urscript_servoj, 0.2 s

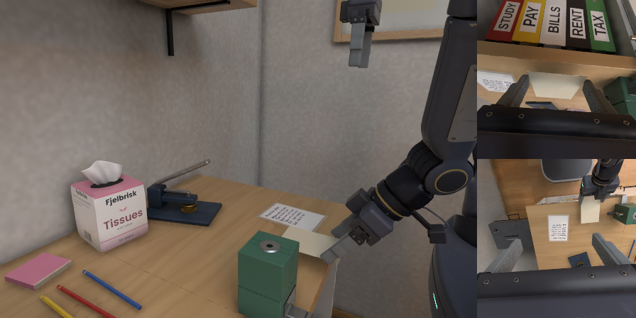R joints -51 9 -18 80 -14 102 31, 358 -119 384, 0 0 -100, 0 100 0, 110. L joints -52 40 -4 140 -107 40 150, 345 33 47, 61 2 -79, -2 100 0, 84. Torso joints 526. Camera 265 547 354, 47 -84 -28, -87 -49 1
servoj([-0.8865, 0.1635, -0.3185, 1.3984, -0.2469, 1.7746, 0.5388]) # right
rq_move(0) # right
servoj([-0.9036, 0.6991, -0.0698, 2.4362, -1.8640, 0.7001, 2.6194]) # left
rq_move(59) # left
set_torso([0.526])

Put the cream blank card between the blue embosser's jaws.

servoj([-0.8859, 0.1637, -0.3187, 1.4008, -0.2471, 1.7722, 0.5386]) # right
servoj([-0.9028, 0.7318, -0.1141, 2.2910, -1.7098, 0.6550, 2.4592]) # left
rq_move(65) # left
